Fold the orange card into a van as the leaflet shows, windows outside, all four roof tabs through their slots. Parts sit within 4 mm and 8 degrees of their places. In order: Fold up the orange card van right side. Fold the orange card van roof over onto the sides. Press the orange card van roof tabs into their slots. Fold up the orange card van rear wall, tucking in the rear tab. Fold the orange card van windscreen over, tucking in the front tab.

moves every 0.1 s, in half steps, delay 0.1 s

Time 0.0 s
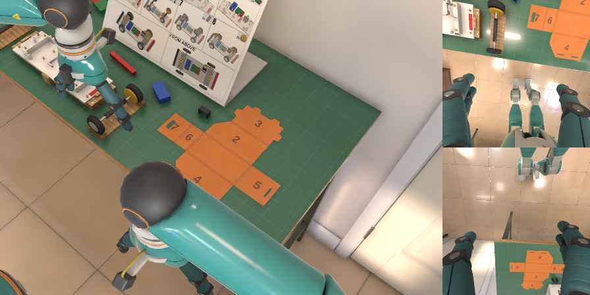C557 R488666307500600501415499553126t500425646i512574647m488574647e546632265 L449666382500600500585500448126t500575645i512426647m488426647e375617386

hold
B502498502
B507492506
B514485512
B521478518
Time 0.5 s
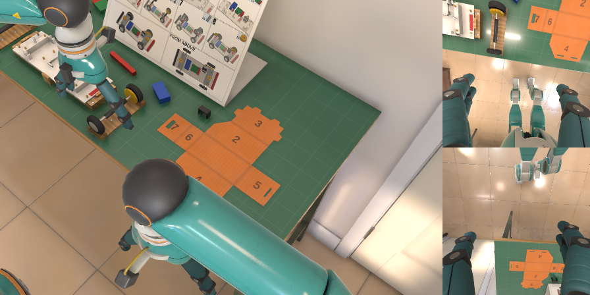C557 R489666308500600501414500552126t500425646i512574647m488574647e548632266 L449666383500600500586500449126t500575645i512426647m488426647e376617386

B527473522
B530470524
B531469525
B530469525
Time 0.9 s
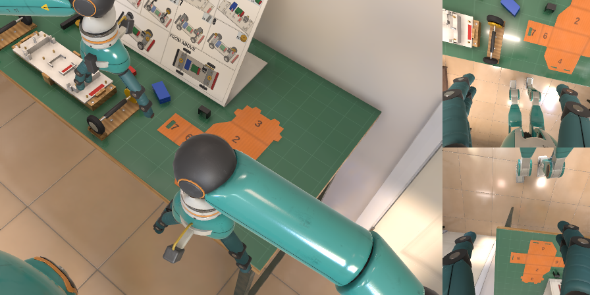C557 R503666318500600501411499546126t500425646i512574647m488574647e562632279 L458666389500600500589500455126t500575645i512426647m488426647e383617387

B528471523
B524476520
B518482515
B511489509
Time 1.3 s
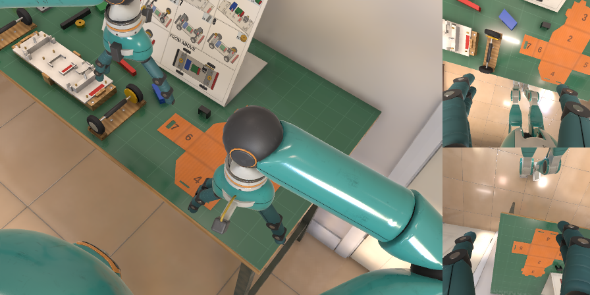C557 R516666328499600501408499540126t500425646i512574647m488574647e578632294 L466666396500600500592500461126t500575645i512426647m488426647e392617389

hold
hold
hold
hold
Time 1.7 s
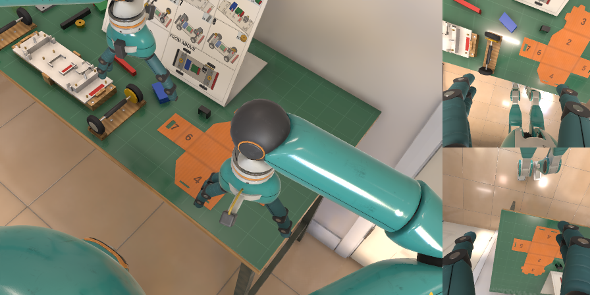C557 R517666329500600501408499539126t500425646i512574647m488574647e581632297 L466666397500600500592500462126t500575645i512426647m488426647e394617390

hold
hold
hold
Li500502500m500502500
Li500505501m500505501
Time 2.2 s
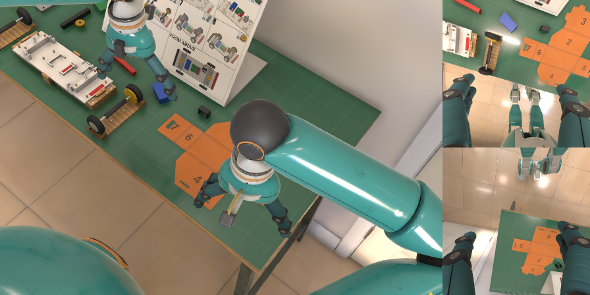C557 R517666329500600501408499539126t500425646i512574647m488574647e581632297 L467666397500600500592500462126t500575645i512426647m488426647e393617390

Li500520505m500520505
Li500524505m500524505
Li500524504m500524504
Li500524501m500524501
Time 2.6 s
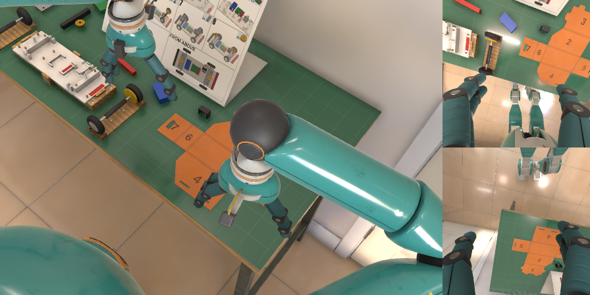C557 R517666329500600501408499539126t500425646i512574647m488574647e581632297 L467666397500600500592500462111t500575646i512447651m488447651e394617390

Li500524499m500524499
Li500524498m500524498
Li500523496m500523496
Li500520496m500520496
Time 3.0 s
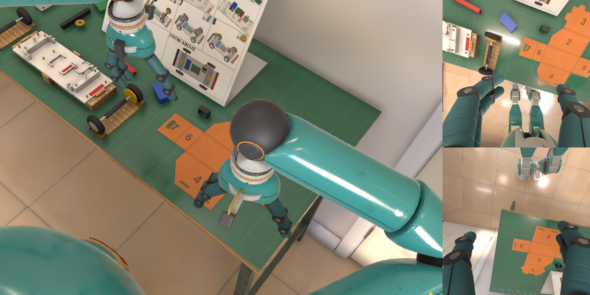C557 R517666329500600501408499539126t500425646i512574647m488574647e581632297 L467666397500600500592500462082t500575646i512476651m488476651e394617390

hold
hold
hold
Li500501499m500501499
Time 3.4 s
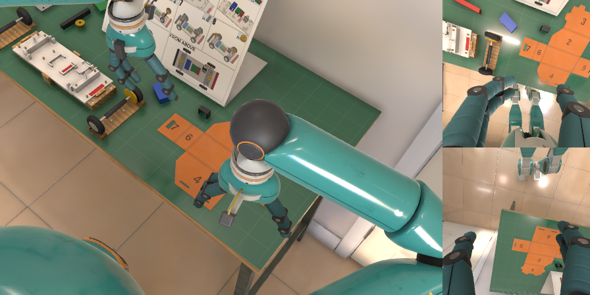C557 R517666329500600501408499539126t500425646i512574647m488574647e581632297 L467666397500600500592500462066t500575645i512492647m488492647e394617390

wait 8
R492510514503522501500t500504500i500496500m500496500e501484497 L508512505500502500500
R484520531507546503500t500512500i500488500m500488500e494482506 L516526511501504502500
R478528544511566502500i500489500m500489500 L523538518502506503500
R473534555514578503500t500510499i500490499m500490499 L528544522502506503500
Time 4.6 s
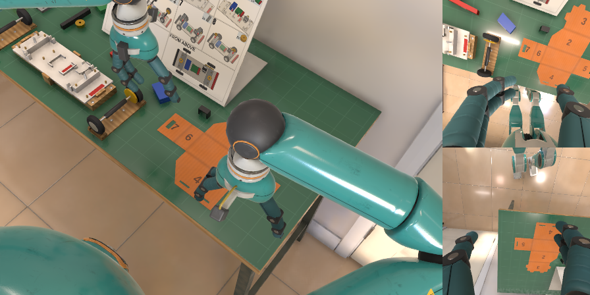C557 R515668333499600503416498554120t500431646i512568647m488568647e581630298 L468668398499600500592501460066t500575645i512492646m488492646e395618391

R471536559514584503500t500507499i500490499m500490499 L528548522502508503500
R471536559514586503500t500506500i500489500m500489500 L528548522502508503500
R470536557515586505500t500506500i500488500m500488500 L528546522502508503500
R470536557515586505500t500507500i500487497m500487497 L530546521502508503500
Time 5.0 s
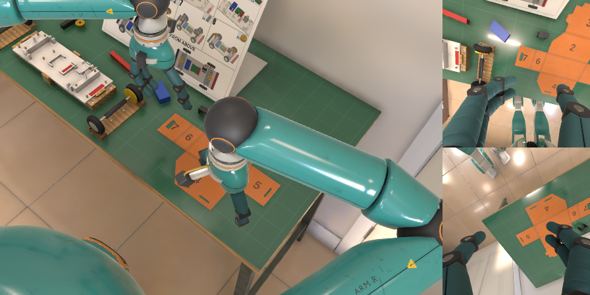C557 R509676345502599512463489592095t500442645i512554646m488554646e576632308 L474678403496600502589504455066t500575645i512492646m488492646e403624392

R470536557514586503500t500508500i500488492m500488492 L530546521504506502500
R472536556514584503500t500508500i500487485m500487485 L528546522504506502500
R474530549514574503500t500508498i500488488m500488488 L523540518501506502500
R479524542511560502500t500509494i500496493m500496493 L520532513501506502500
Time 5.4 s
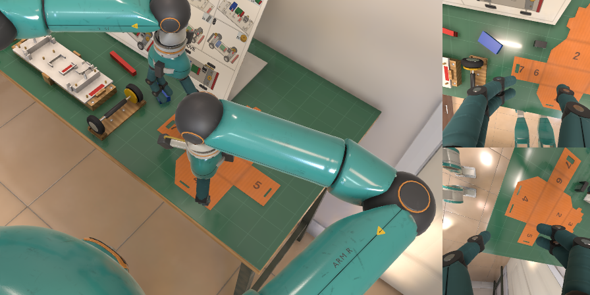C557 R503684358510598519526479594069t500451646i512536638m488536638e567637320 L481689408494600503587507451066t500575645i512492646m488492646e412629392

R485518529508544502500t500509490i500497497m500497497 L515524509
R490514518506530501500t500513486i500497499m500497499 L510516508503502501500
R495506510503514501500t500511490i500499499m500499499 L505508504
Rt500507500i500495499m500495499
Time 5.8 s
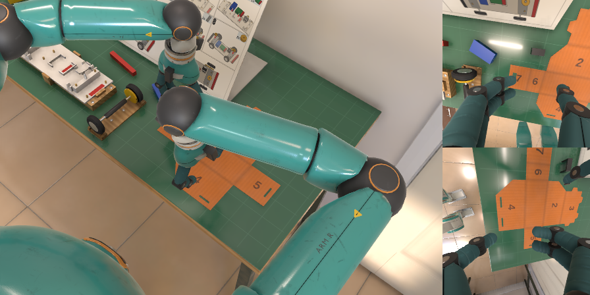C557 R500688365516597520557474578048t500464635i512530631m488530631e561640327 L484694411493600504585509448066t500575645i512492646m488492646e416632391

R500500500t500494504i500499500m500499500
Rt500498498
Rt500501496
Rt500504496
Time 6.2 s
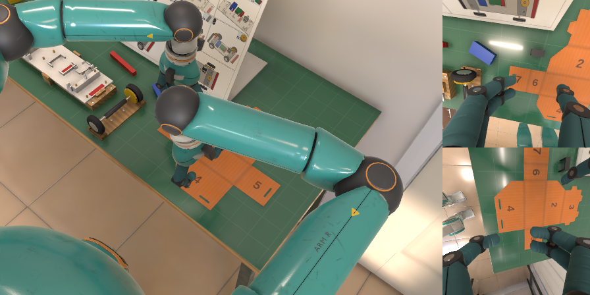C557 R500688366516597520558474577044t500466633i512527630m488527630e561640327 L484695411493600505585509448066t500575645i512492646m488492646e417632391

Rt500500499i500498500m500498500 L501506497
Rt500502499i500500501m500500501 L501522494
Rt500502500i500501500m500501500 L502538492
Ri500501500m500501500 L501550490
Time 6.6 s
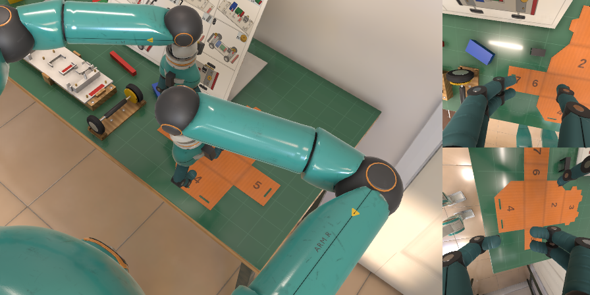C557 R500688366516597520558474577040t500470629i512527631m488527631e561640327 L485698410493600505585509448066t500575645i512492646m488492646e417633391

L499552491
L501544494
L501532497
L500520500
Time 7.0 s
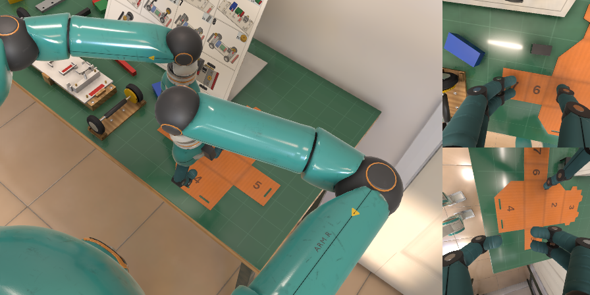C557 R500688366516597520558474577040t500471630i512528631m488528631e561640327 L485708408492600505585509448066t500575645i512492646m488492646e417639391

L500514500
L500510500
L498508501
hold
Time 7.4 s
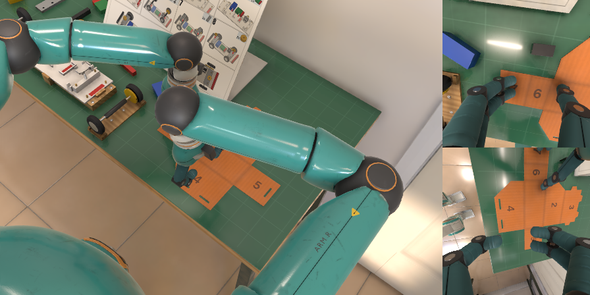C557 R500688366516597520558474577040t500471630i512528631m488528631e561640327 L485711408493600505585509448066t500575645i512492646m488492646e417641391

R500500500500502500500
L500504500
hold
R498504497e500492500
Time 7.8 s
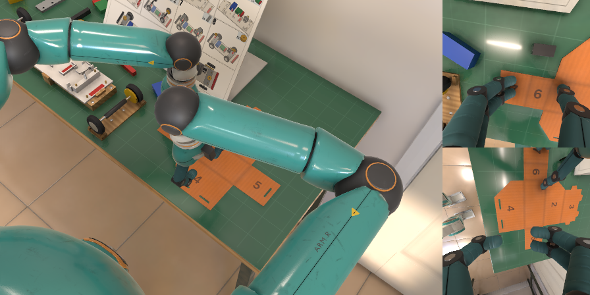C557 R500688366516597520559474577040t500471630i512528631m488528631e561640327 L485711409493600505585508448067t500576645i512492646m488492646e417641391

R493510493502500499500e498488501 L500504500
R488516489503500498500e492488505 L498504497
R483520485505500497500e489490509 L495506492
R480524480507500496500e489500512 L490506488
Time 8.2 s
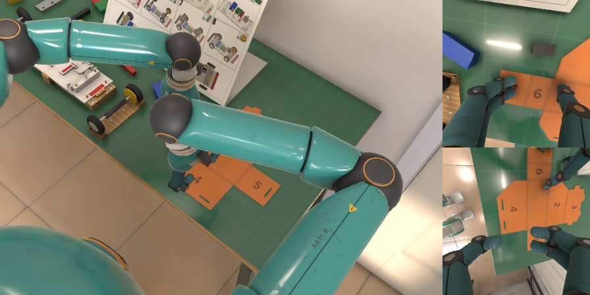C557 R498691364517596522559472576040t500471630i512528631m488528631e560638327 L484711408494600505585508448067t500576645i512492646m488492646e416641391

R482526478507500496500 L485504484499502503500
R483524480505500497500 L484504479
R480526480505500497500 L483504477
R480526480505500497500e475508516 L482504478
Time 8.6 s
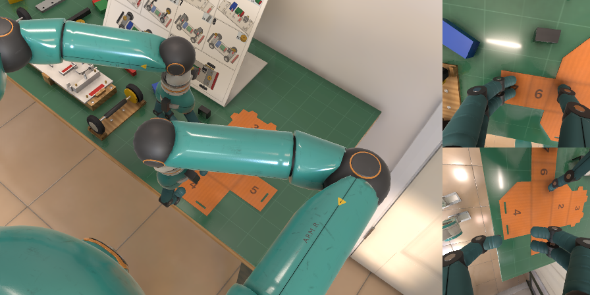C557 R494696359520594526558467575040t500471630i512528631m488528631e557640330 L482711405494600504585508448068t500577645i512492646m488492646e413641392

R480526480504500495500e476494518 L482504478
R480524480504500495500e471490518 L482504478
R480524480507500496500e471502518 L482504478
R483524480505500497500 L482504478
